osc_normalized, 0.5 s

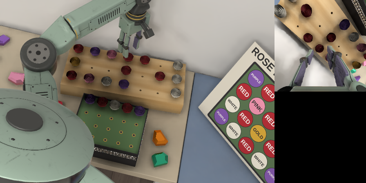R 805 154 127, -1 -1 -100, -95 32 0, 42. Base. Camera -137 -300 1261, 56 23 -79, 54 -83 13

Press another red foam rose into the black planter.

[0.007, -0.003, -0.087, -0.003, 0.001, 0.014, 0.30, 0.000, 0.000, 0.000]
